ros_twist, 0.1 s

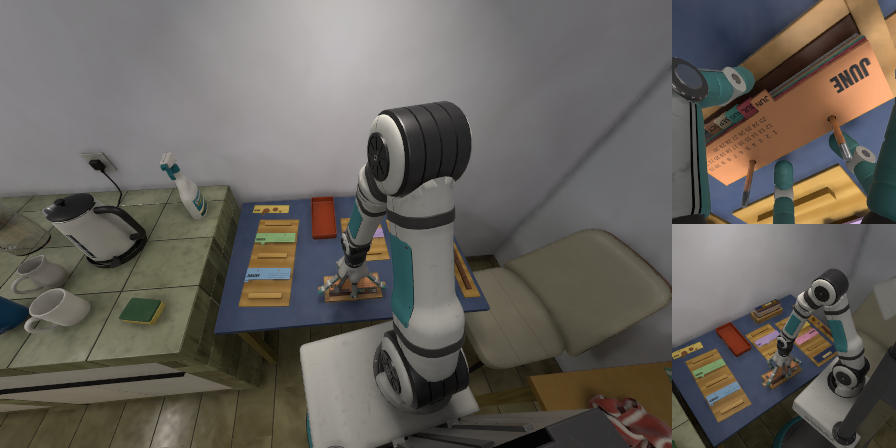R 382 18 41, 0 0 -100, 99 -17 0, 80, tips 0 -48 147, 112 -37 129, 28 39 147, -28 39 146, -111 -36 131. Base. Camera 16 168 844, 62 -16 -77, -24 -97 0

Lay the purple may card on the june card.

twist: {linear: {x: -0.003, y: 0.001, z: 0.087}, angular: {x: 0.00, y: 0.00, z: 0.00}}
gripper: {position: 0.080}
thumb: {thumb_x: 0.000, thumb_y: 0.000, thumb_z: 0.000}
index: {index_x: 0.000, index_y: 0.000, index_z: 0.000}
middle: {middle_x: 0.000, middle_y: 0.000, middle_z: 0.000}
ring: {ring_x: 0.000, ring_y: 0.000, ring_z: 0.000}
little: {little_x: 0.000, little_y: 0.000, little_z: 0.000}
cmd_vel: {linear: {x: 0.000, y: 0.000}, angular: {z: 0.00}}
